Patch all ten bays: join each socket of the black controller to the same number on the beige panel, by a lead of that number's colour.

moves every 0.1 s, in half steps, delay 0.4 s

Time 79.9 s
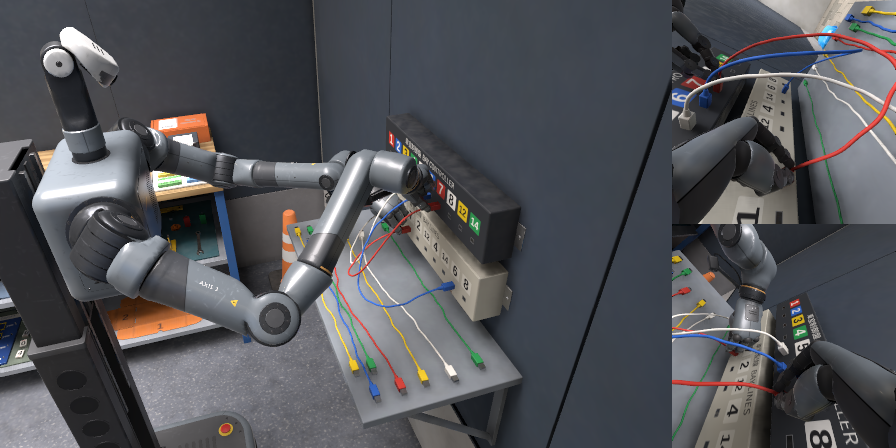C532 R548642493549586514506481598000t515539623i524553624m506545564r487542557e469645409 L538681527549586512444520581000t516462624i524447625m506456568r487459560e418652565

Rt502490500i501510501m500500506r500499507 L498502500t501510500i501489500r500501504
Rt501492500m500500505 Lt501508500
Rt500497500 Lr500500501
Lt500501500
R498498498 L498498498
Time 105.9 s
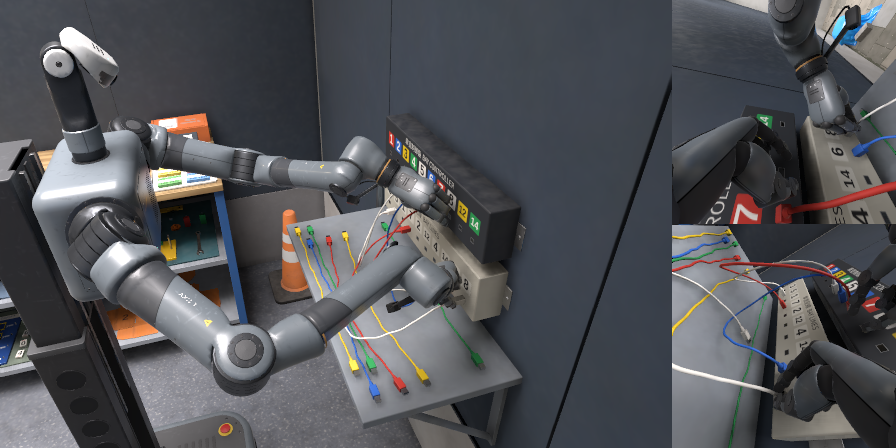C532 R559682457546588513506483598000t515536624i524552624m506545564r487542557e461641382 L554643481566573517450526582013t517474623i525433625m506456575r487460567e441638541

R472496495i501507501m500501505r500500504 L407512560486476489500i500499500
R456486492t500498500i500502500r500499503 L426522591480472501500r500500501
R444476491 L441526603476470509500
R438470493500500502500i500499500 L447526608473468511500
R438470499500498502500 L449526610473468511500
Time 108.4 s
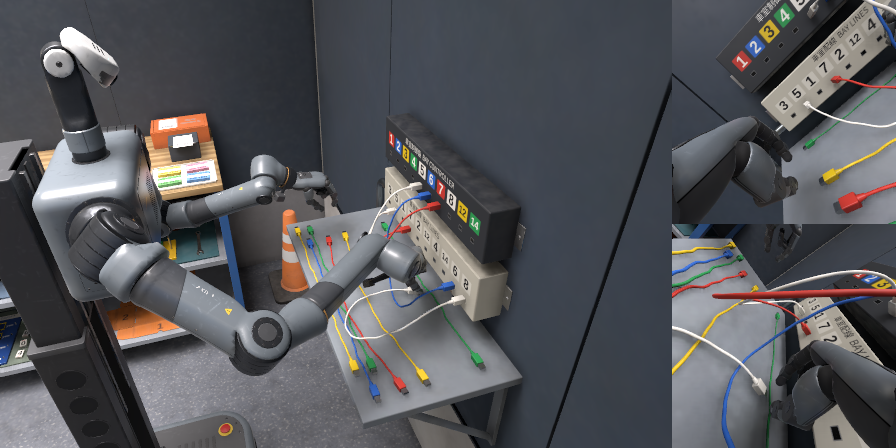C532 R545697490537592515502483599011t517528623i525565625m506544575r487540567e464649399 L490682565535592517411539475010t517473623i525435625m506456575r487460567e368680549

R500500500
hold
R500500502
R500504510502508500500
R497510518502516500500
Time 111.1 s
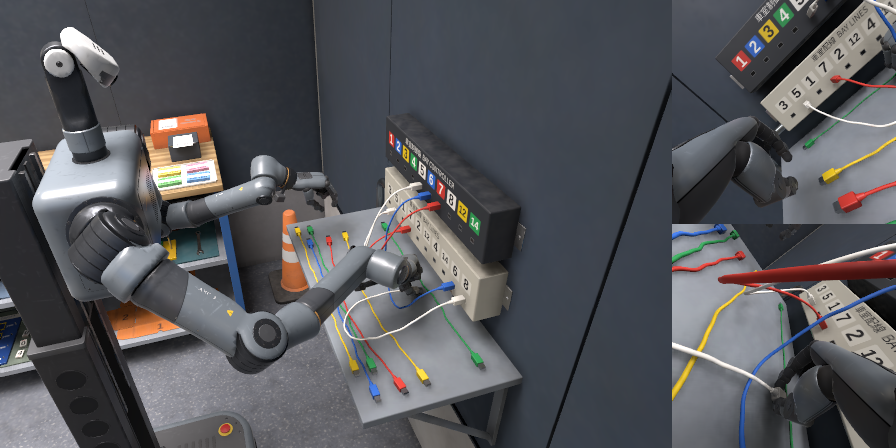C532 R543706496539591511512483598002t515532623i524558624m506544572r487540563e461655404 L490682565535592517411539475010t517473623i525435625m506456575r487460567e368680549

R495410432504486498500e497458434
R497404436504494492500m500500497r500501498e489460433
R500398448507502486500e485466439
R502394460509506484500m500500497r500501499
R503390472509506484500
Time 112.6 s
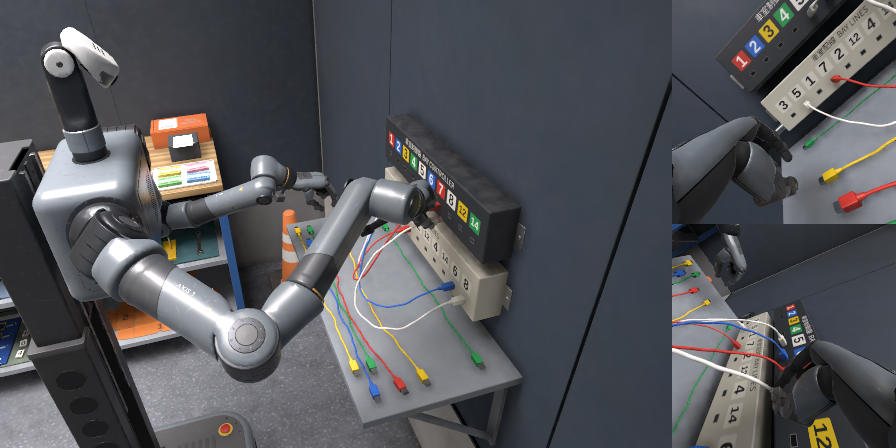C532 R548642478554581524500472596002t515533623i524558625m506544563r487542557e465632381 L490682565535592517411539475010t517473623i525435625m506456575r487460567e368680549

Rt506516495m500501500r500501499
hold
hold
hold
hold
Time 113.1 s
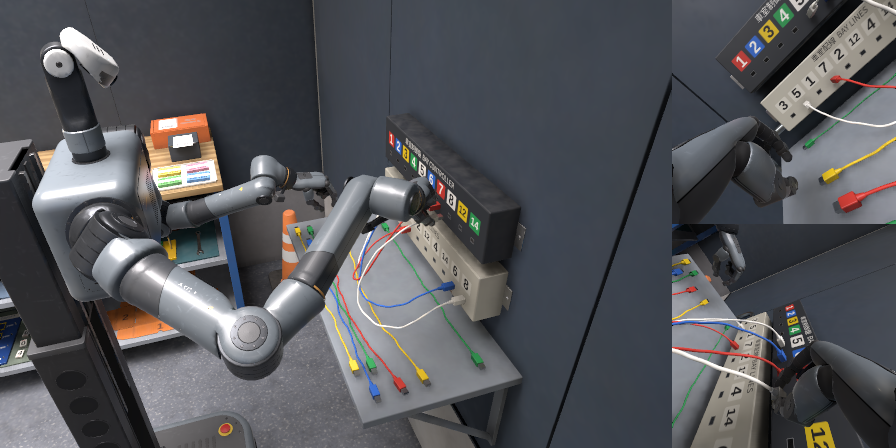C532 R548642479554581524499472596002t515533623i524558625m506544563r487542557e466632382 L490682565535592517411539475010t517473623i525435625m506456575r487460567e368680549

hold
hold
hold
hold
hold
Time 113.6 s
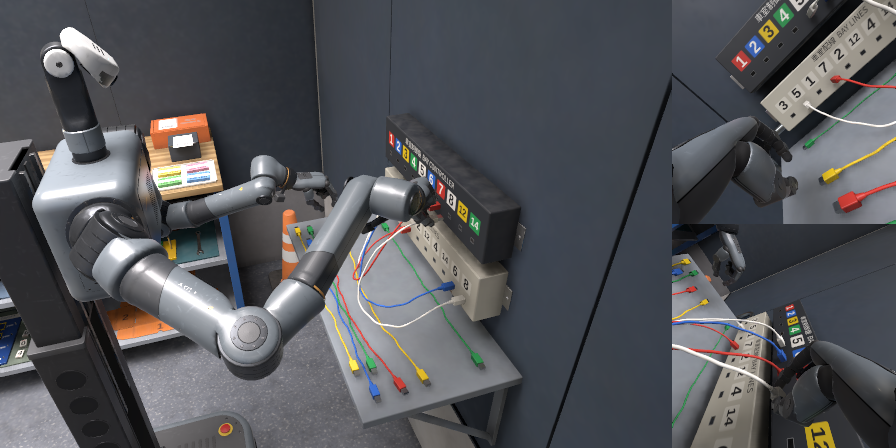C532 R548642479554581524499472596003t517532623i524558625m506545563r486543556e466632382 L490682565535592517411539475010t517473623i525435625m506456575r487460567e368680549

R512498507494500502500
R524498511488500501500
R522500511490500502500
R514502507
R510500500
R506498498
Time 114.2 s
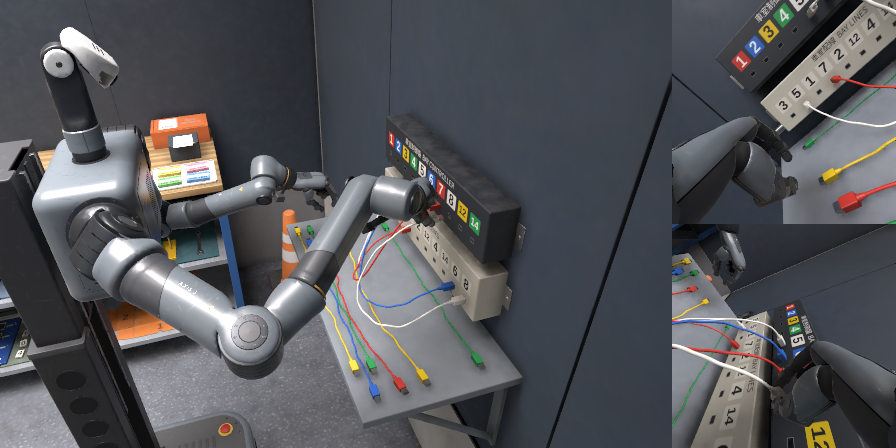C532 R549641479554581522500474596003t517532623i524558625m506545563r486543556e467632383 L490682564535592517411539475010t517473623i525435625m506456575r487460567e368680549

R504498496
R504500496
R504500502
R502500508
R504500504
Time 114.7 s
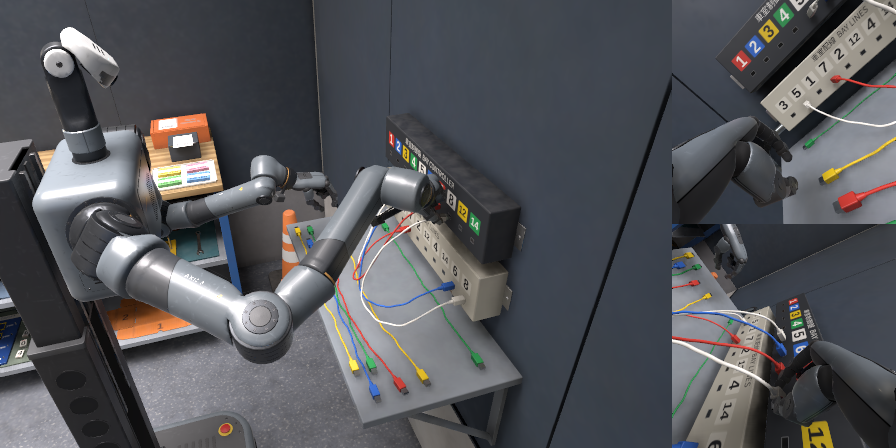C532 R553642481553583519500478598003t517532623i524558625m506545563r486543556e469630388 L490682564535592517411539475010t517473623i525435625m506456575r487460567e368680549

R506502498
Rt502516495i499485495
hold
hold
hold
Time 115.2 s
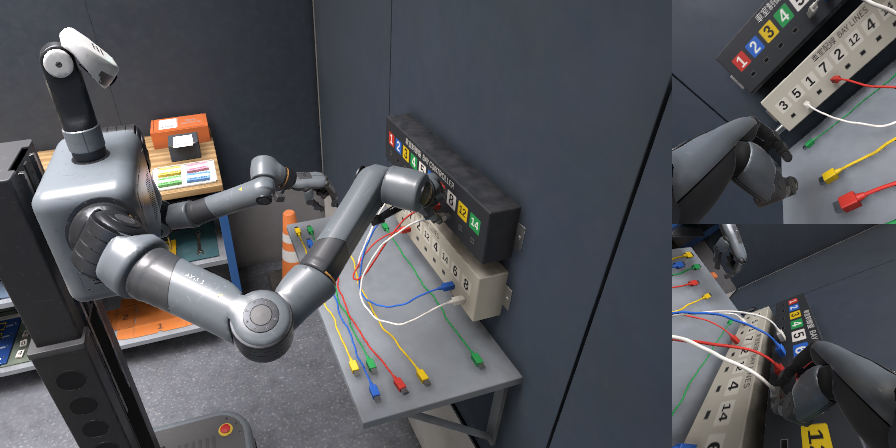C532 R553642481553583519500478598003t518532624i524558625m506545563r486543556e470630388 L490682564535592517411539475010t517473623i525435625m506456575r487460567e368680549

hold
hold
hold
hold
hold
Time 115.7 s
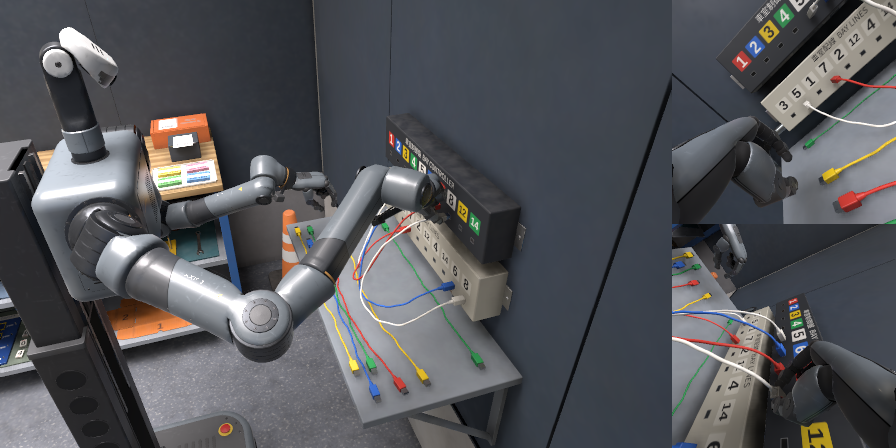C532 R553642481553583519500478598003t517532623i524558625m506545563r486543556e470630388 L489682564535592517411539475010t517473623i525435625m506456575r487460567e368680549

R510502498t503519494i499483493
R514502499t503522492i498479490
R516502499
R518504499t503523491
R520506501
R518506501
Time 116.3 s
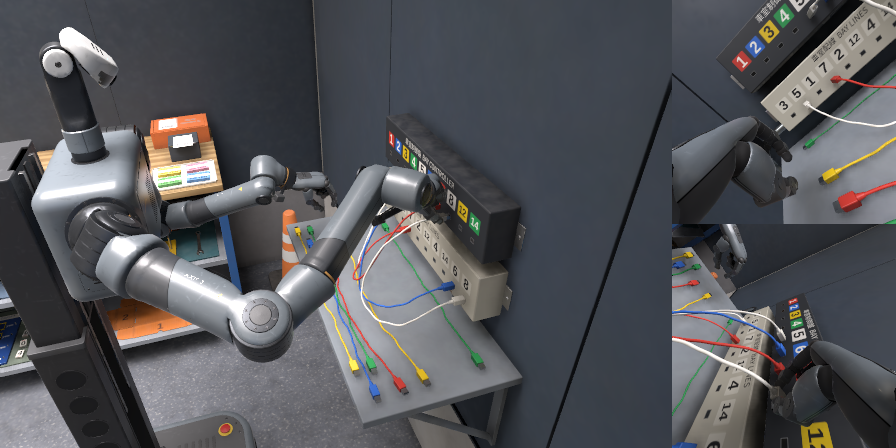C532 R553642481553583519499478598003t517533623i524558625m506545563r486543556e470630389 L489682564535592517411539475010t517473623i525435625m506456575r487460567e368680549

hold
hold
hold
hold
hold
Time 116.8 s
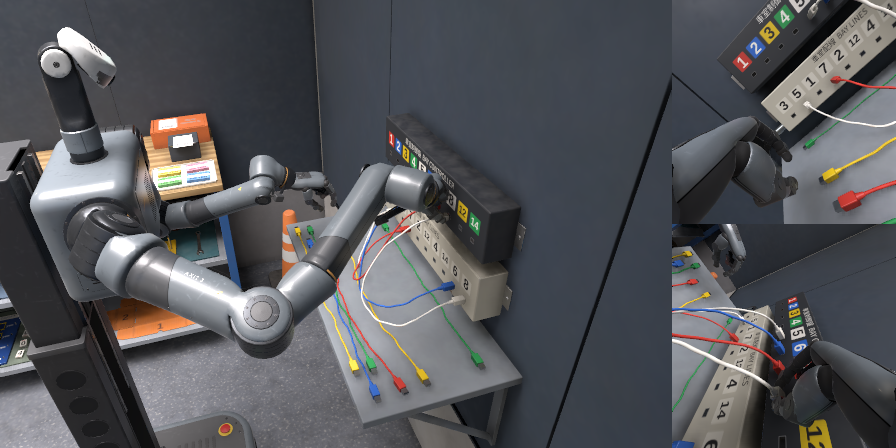C532 R555641481553583519499478598002t516533623i524557625m506545563r486543556e470629390 L489682564536592517411539475010t517473623i525435625m506456575r487460567e368680549

R512504501t502512497i499490496
R506502498t500501500i500499500
R502502498t500499500i500501500
R498502498500502500500t500499500i500501500
R486504495498504506500t500498500i500501500
R476504495496508510500t500498500i500502500
R478502497496506510500t501494500i501507500m500499504r500498504
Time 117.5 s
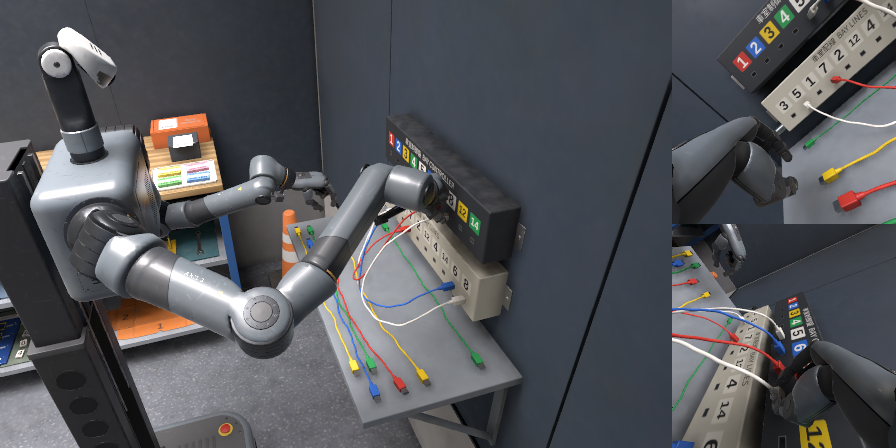C532 R555641481553583519500478598004t516532623i524558625m506545563r486543556e470630389 L489682564535592517411539475010t517473623i525435625m506456575r487460567e368680549

R486502499496504508500t501496500m500498507r500497506
R494502500t501498500m500498508r500498507
Ri500501500m500500506r500499506
Rm500501505r500500504
Rr500500503
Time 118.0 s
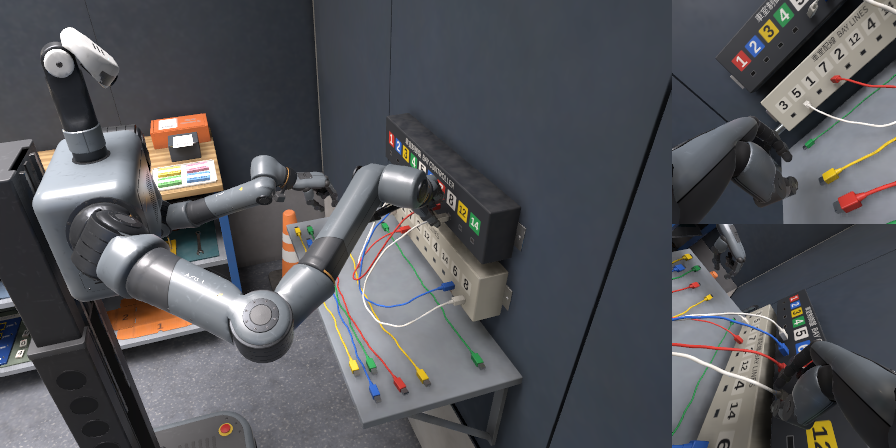C532 R551642480549586515505481598009t516528624i525562625m506545564r486543557e470629388 L490682565535592517411539475010t517473623i525435625m506456575r487460567e368680549

Rt500503500i500496500
Rt500505500i499494500
R500502500i499494500
Rt500504500i499494500
Rt500504500i499494500
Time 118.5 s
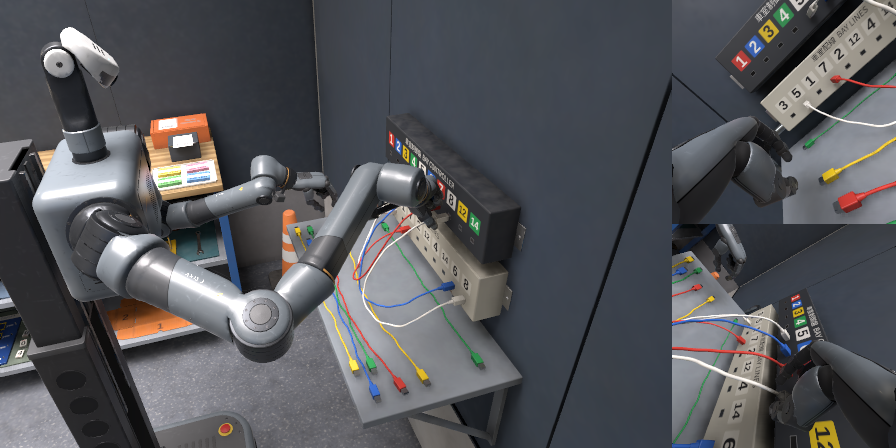C532 R550643480548587513506482598013t517526624i525567625m506544574r487540566e470629388 L490682565535592517411539475010t517473623i525435625m506456575r487460567e368680549

Rt500504500i499493499
Rt500504500i499493499
Rt500504500
Rt500501500i500499500
Rt500505499i499494498
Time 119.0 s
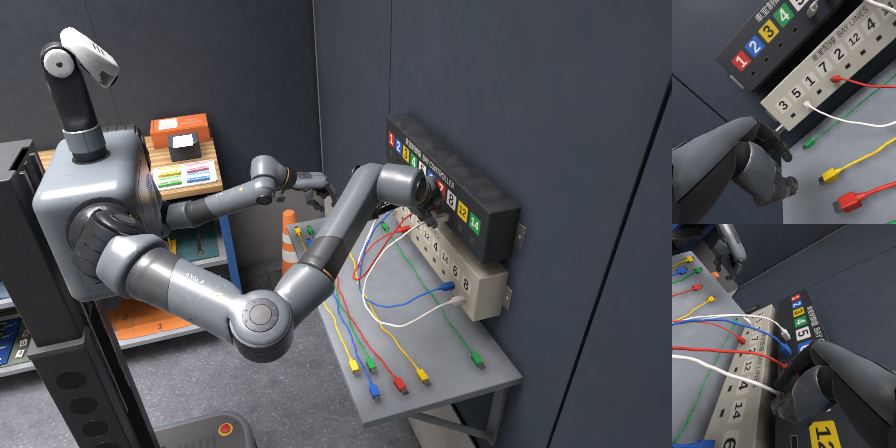C532 R550643480548587513506482598003t517532624i524558626m506544575r487540567e469629388 L490682565535592517411539475010t517473623i525435625m506456575r487460567e368680549

Rt501510497i499490496m500500497r500500497
R500500500t501513496i499486495
Ri499487495m500500497r500500497
Rt502513496m500500497r500500497
Ri499487495m500500497r500500497
Rt502514496m500500497r500500497
Rm500500497r500500497
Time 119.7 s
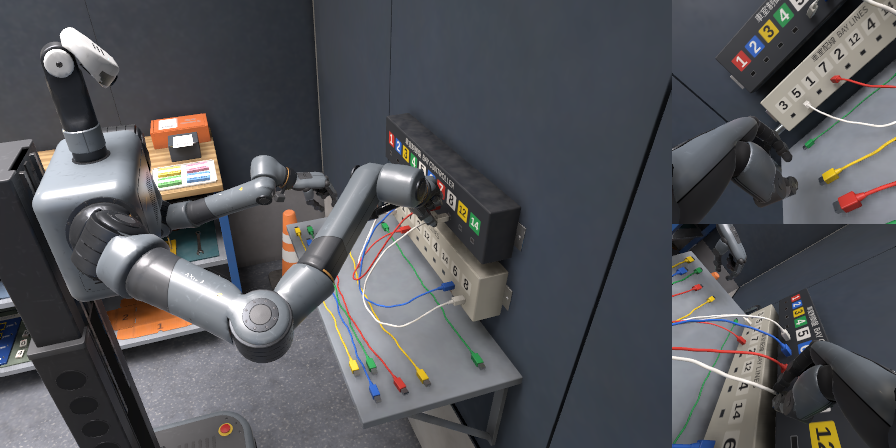C532 R550643480548587513506482598000t516536624i524552625m506544572r487540564e469629388 L490682565535592517411539475010t517473623i525435625m506456575r487460567e368680549

R504498500
R506496500i499486494m500500497r500501498
R512496503t502515495i499485494m500500497r500501498
R518498505
R522500505m500501498r500501499
R528502505t502518495i499486494
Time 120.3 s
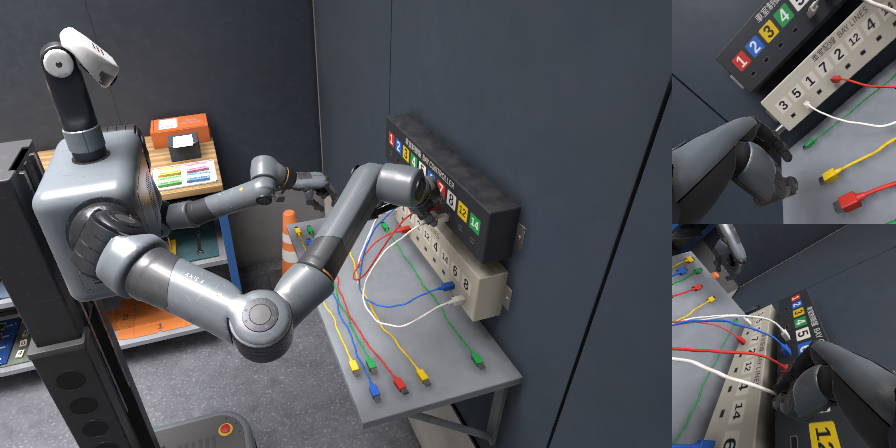C532 R550643480548587513506482598000t516535624i524552625m506544567r487540559e470629388 L490682565535592517411539475010t517473623i525435625m506456575r487460567e368680549

R530502507
R528504507
hold
R528508505
R528510505 L510506504
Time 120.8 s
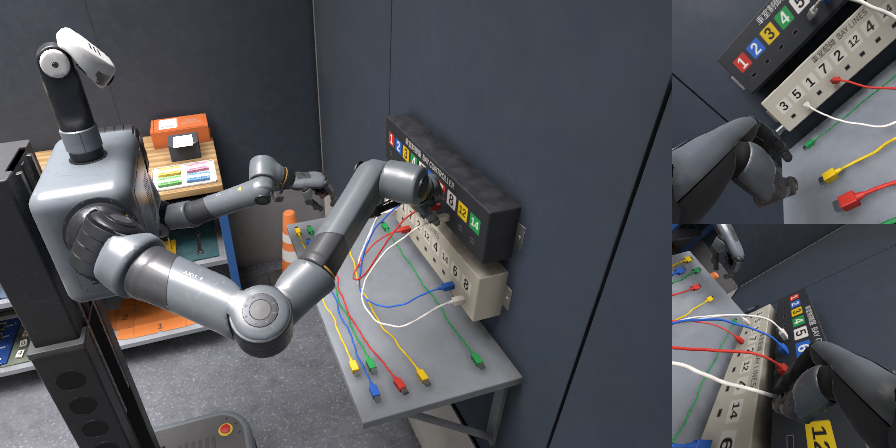C532 R552642480548587513506482598000t515533624i524548624m506545563r487542557e471628390 L489681564536592517411539475010t517473623i525435625m506456575r487460567e368680549

R528512503t502519495i499491496m500500501
Rt502516496i499495498m500499502r500500501
R524508501m500499503r500500502
R512506497 L512508501
R498506494m500500503r500499503
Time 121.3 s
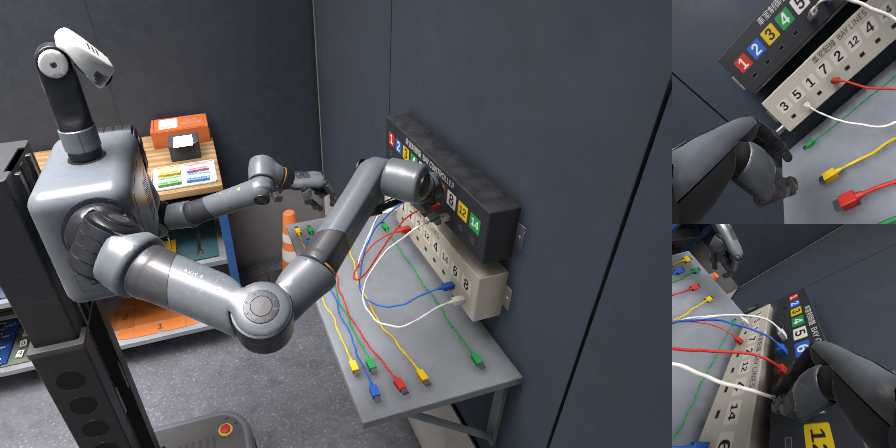C532 R552642481547587513506482598000t515531625i523546624m506545563r487542557e471628391 L488681564536592517411539475010t517473623i525435625m506456575r487460567e368680549

R496506496
hold
L498498500
hold
hold
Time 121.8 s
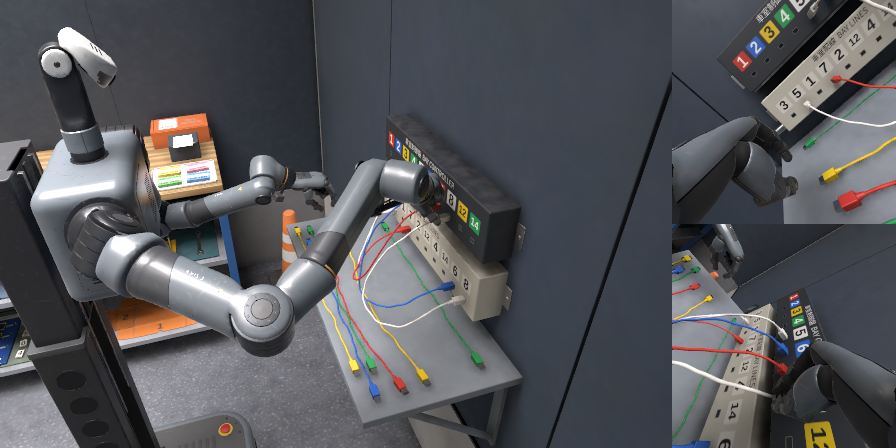C532 R551642481548587513506482598000t515533625i524548624m506544567r487542559e470629389 L489682565535592517411539475010t517473623i525435625m506456575r487460567e368680549

Rt503512497m500500499r500500499
R504502502t503513497
R510502502
R516502505
R520504505
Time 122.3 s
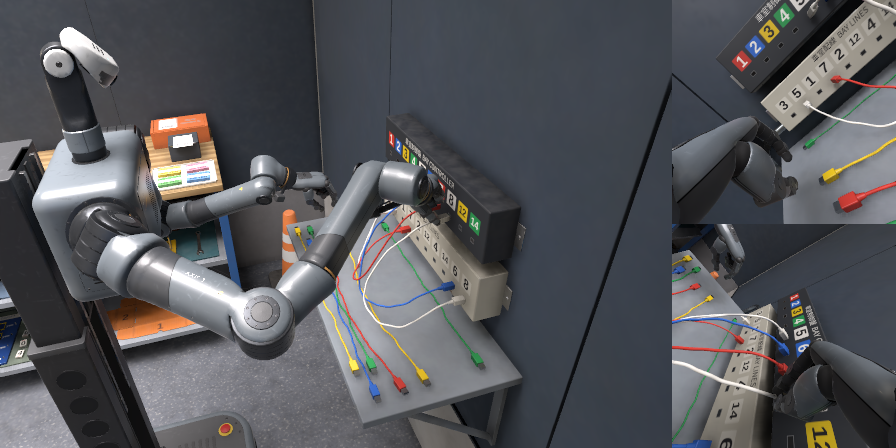C532 R551642480548587513506482598000t514534625i524549625m506544568r487541561e470629389 L490682565535592517411539475010t517473623i525435625m506456575r487460567e368680549

R522504505m500500501r500500501
hold
hold
L508506504
hold
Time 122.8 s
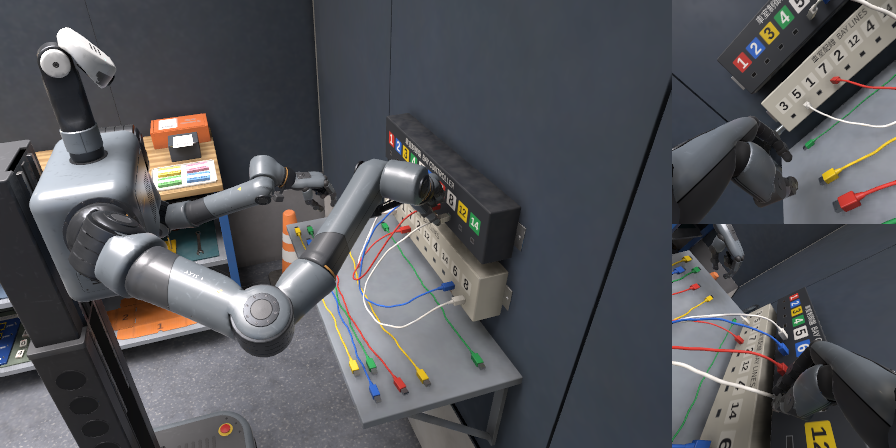C532 R552642480548587513506482598000t516534625i524549624m506544567r487541560e471628390 L489681564536592517411539475010t517473623i525435625m506456575r487460567e368680549

R522506505
hold
R526504507
R528506507 L508506500
R528512507
hold
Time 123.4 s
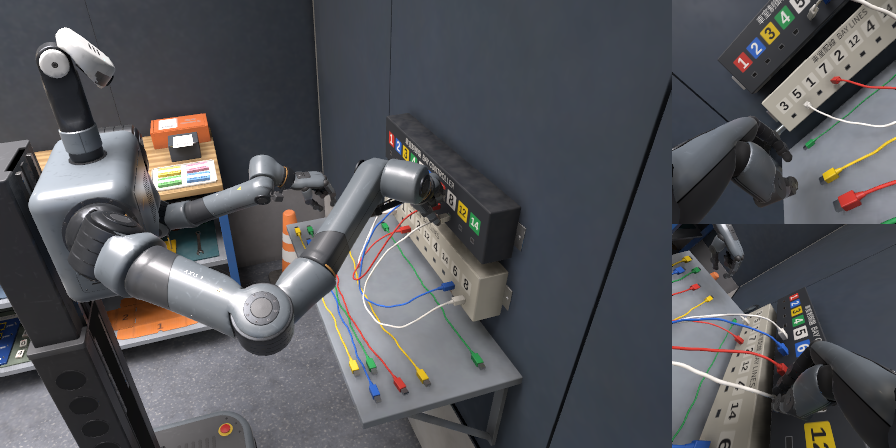C532 R552642481548587513506482598000t516533625i524548624m506544568r487541561e471628391 L489681564536592517411539475010t517473623i525435625m506456575r487460567e368680549

R522512501
R522510503
hold
hold
hold
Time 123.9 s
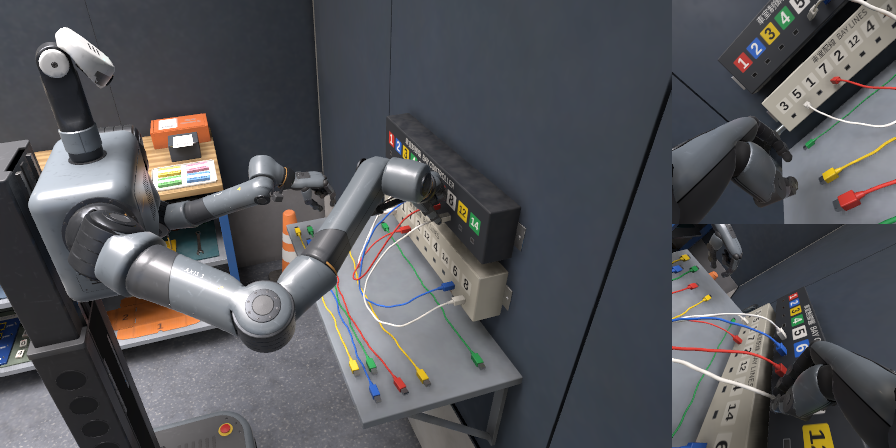C532 R553641482548587513506482598000t517532626i523547624m506544568r487541561e471628392 L488681564536592517411539475010t517473623i525435625m506456575r487460567e368680549

R514510501
R504510498
R496510496 L508504502
R490508496t501515496i499493497e493498484
R490506498
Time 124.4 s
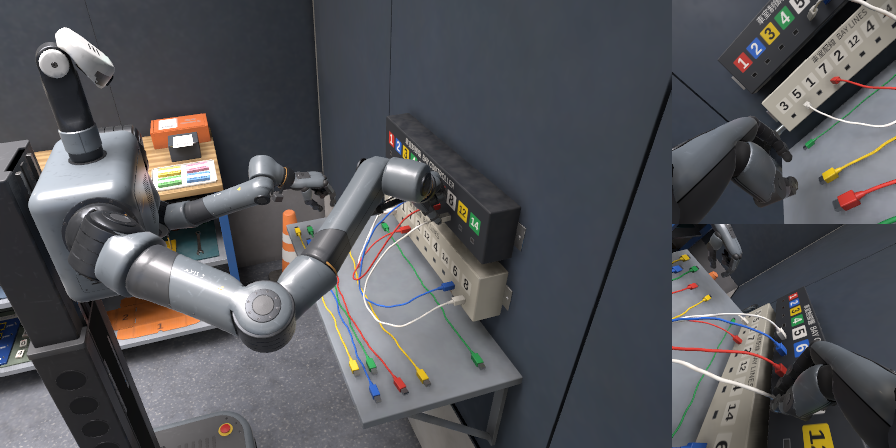C532 R553641482548587513506482598000t517532626i523547624m506544568r487541561e472628392 L489681564536592517411539475010t517473623i525435625m506456575r487460567e368680549

hold
hold
hold
hold
R500500500500500500500
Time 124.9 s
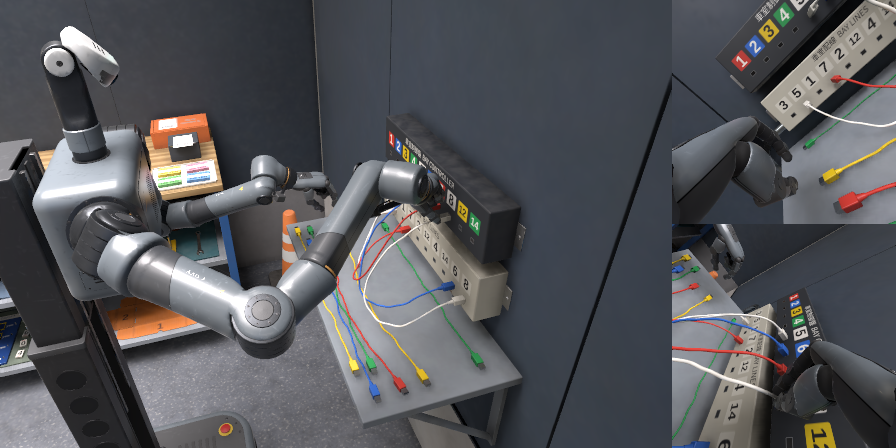C532 R551642481549586513506482598000t514536625i524550625m506544568r487541561e470628389 L490682565535592517411539475010t517473623i525435625m506456575r487460567e368680549

hold
hold
hold
R500500500
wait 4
Rt503507498i499493497m500499501r500500501
Rt503499499i500502500m500499504r500499503
Rt503492499i501512500m500500506r500499505
Rt503490500i502515500m500500505r500499505
Rt502489500i501513500r500500503
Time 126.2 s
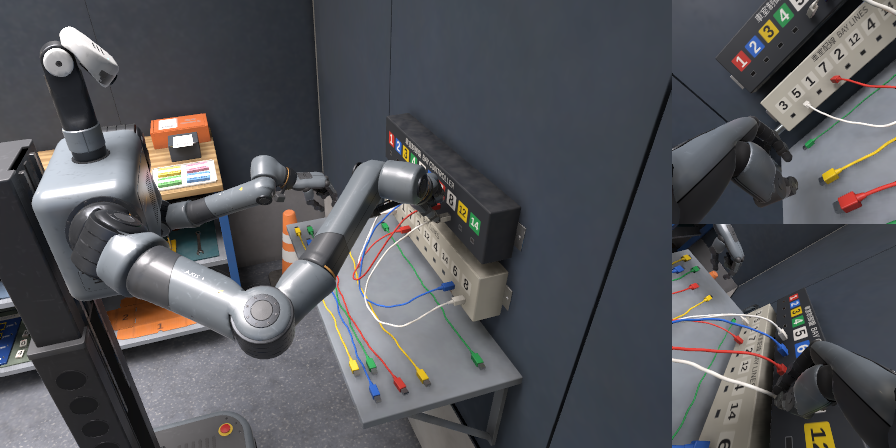C532 R551642481549586513506482598000t514538624i524550625m506544568r487541561e470628388 L490682565535592517411539475010t517473623i525435625m506456575r487460567e368680549

Rt501494500
Rt500498500i500502500
hold
R482498495502500496500 L502502498
R455494488503500488500 L504508496
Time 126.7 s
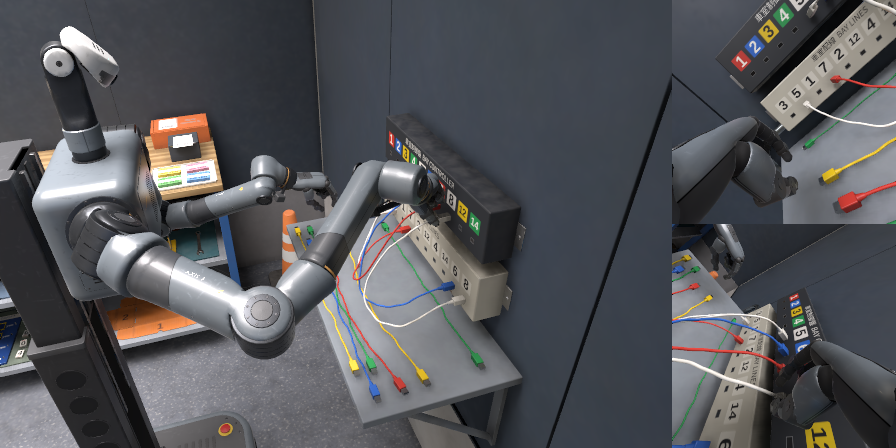C532 R551642481549586513506482598010t517528624i525564625m506543574r487540567e470628388 L490682565535592517411539475010t517473623i525435625m506456575r487460567e368680549

R421494476507504478500t500501500 L506514492
R393494467513510469500 L509516488
R380500462517518475500e410556420 L513518487
R382508462518528491500e411568444 L513522487
R408534458520536505500e410576464 L512524491
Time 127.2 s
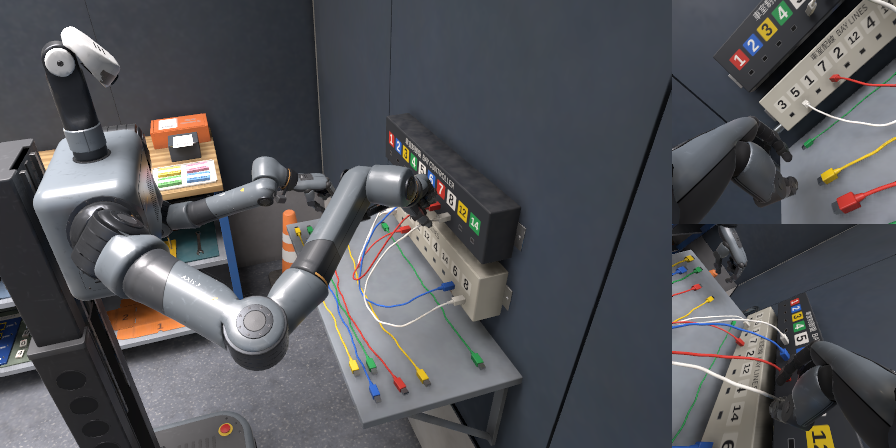C532 R545641479554583514505480598011t517527624i525565625m506543574r487540567e468629384 L490683564535592517411538475010t517473623i525435625m506456575r487460567e368680549

R440566447521540515500e405582482 L514524493
R473590441521540521500 L514524491
R499604442519540521500 L513522489
R515610443519542519500 L513522489
R519612445519542519500 L515522489
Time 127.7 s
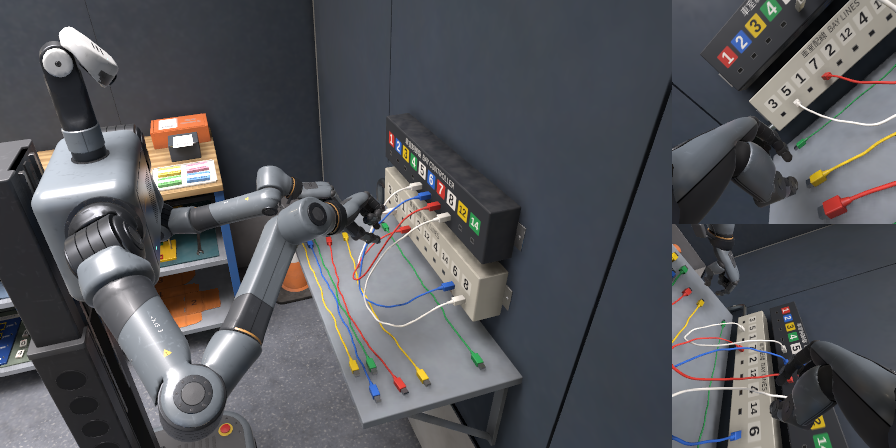C532 R517645468566574512525463589010t517528624i525565625m506543574r487540567e445645366 L494689561535592517411539475010t517473623i525435625m506456575r487460567e370681546

R518610447519540519500 L515522489500498498500
R518610447519540519500 L512522491
R526608449519540519500 L513522489
R538606456519540519500 L513520489
R549586472517534515500 L512520493
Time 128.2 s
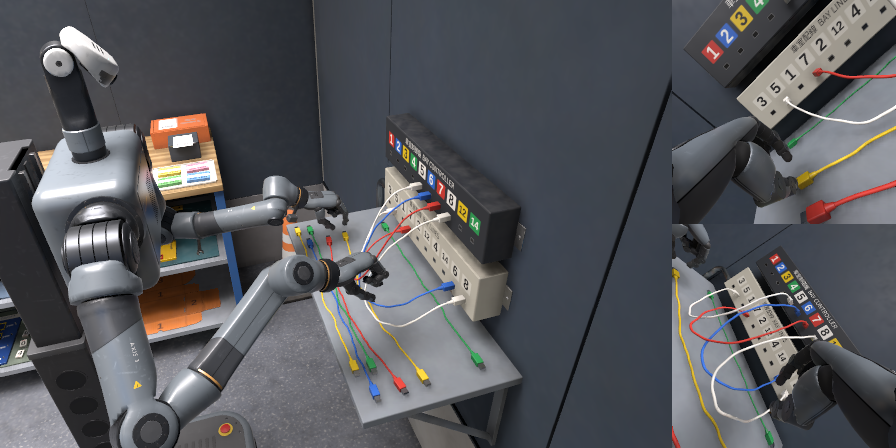C532 R518673452554584505562456565010t517528624i525565625m506543574r487540567e421665369 L498695558535592517411539475010t517473623i525435625m506456575r487460567e372682543

R558560491512524511500 L510518494
R552532502506516506500 L506512494
R536512506504508502500 L504506496
R518502505502504500500
R506500502 L498500500
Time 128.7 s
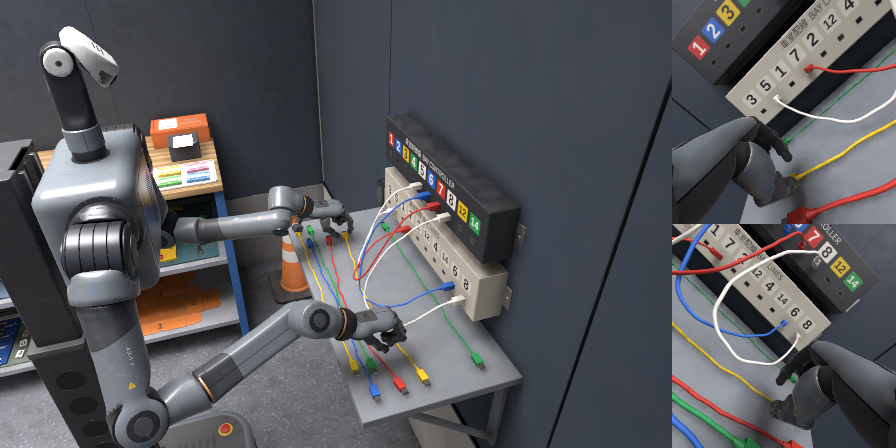C532 R527700442541591504586460531010t517528624i525565625m506543574r487540567e410677384 L501701556536592518412539474010t517473623i525435625m506456575r487460567e375683540

hold
L500500500
hold
Lt504498501i501493501m500500501
Lt523489499i503473501m500496520r500501508
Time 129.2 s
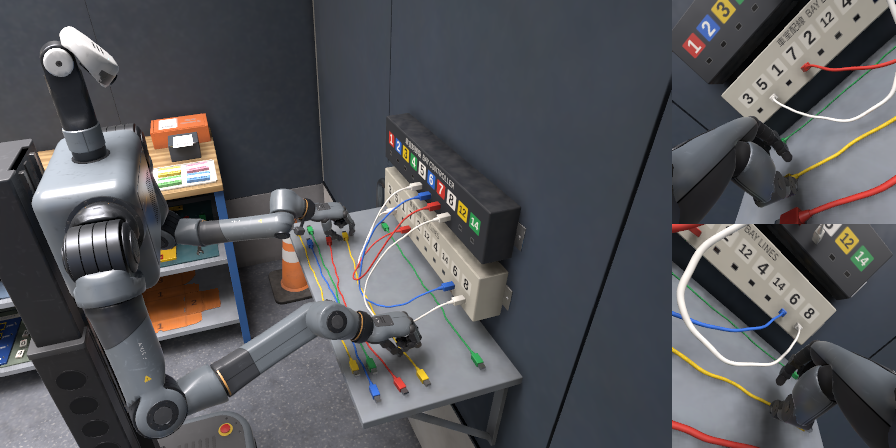C532 R534703443539592504589461525010t517528624i525565625m506543574r487540567e416679391 L502702555536592517412539474010t517473623i525435625m506456575r487460567e375683539

Lt544472488i506442488m500468546r500490535
Lt547455472i507436475m500417540r496447551
Lt530453466i506450469m500394500r491398521
Lt510466474i503475479m500421475r492408493
Lt498482487i501489488
Lt498493495m500491490
Lr499493492
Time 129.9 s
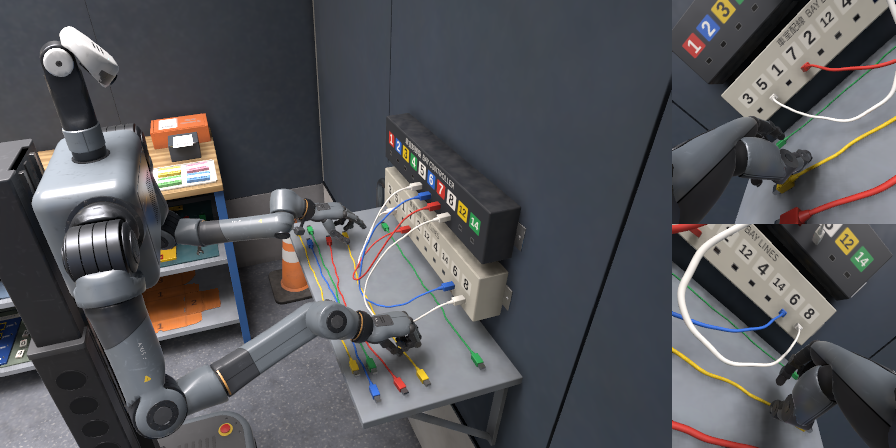C532 R534703443539592504589461525010t517528624i525565625m506543574r487540567e416679391 L502702555536592517412539474029t561448613i531381616m506423623r487448605e375683539

hold
Rt504502500i501506501m500500502
Rt524510499i503529500m500501519r500499509
Rt545529487i506555490m500533547r500511536
Rt547546471i507566473m500586540r496554552
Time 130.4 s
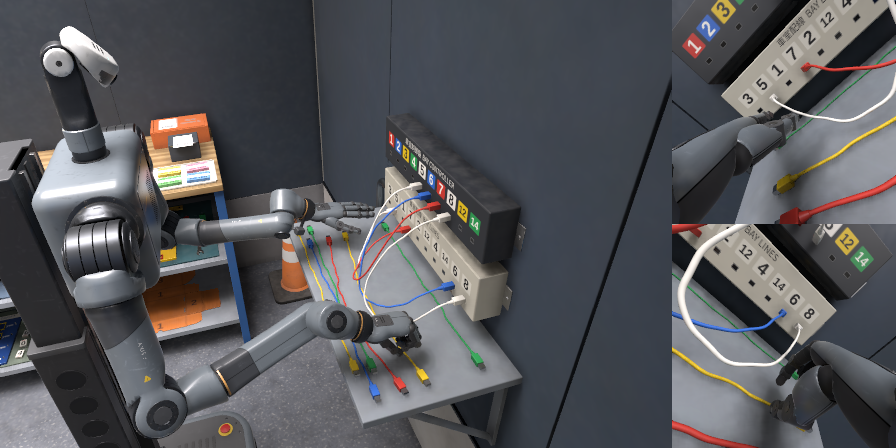C532 R534703443539592504589461525010t517528624i525565625m506543574r487540567e416679391 L502702555536592517412539474048t571413586i534354593m506343597r478355597e375683539

Rt528548465i505547473m500603506r491603520
Rt509531476i503524479m500579475r492591492
Rt499515489i502512486m500534476r495553472
Rt498509493i501508489m500512487r498516483
Rt496509494i501506491r499507491
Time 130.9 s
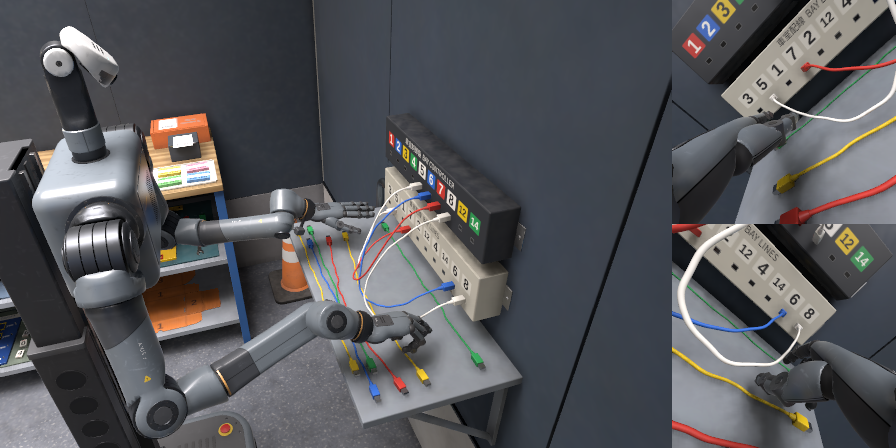C532 R534703443539592504589461525029t563553612i531620616m506576624r487552606e416679391 L502702555536592517412539474048t571413586i534354593m506343597r478352593e375683539

Rt495508495
Ri500501498
Ri500500501
Rt499500501i500498503m500499501r500499502
R514508505t501497503i499492511m500494507r501493508 L514510493i499505506m500506507r501505506
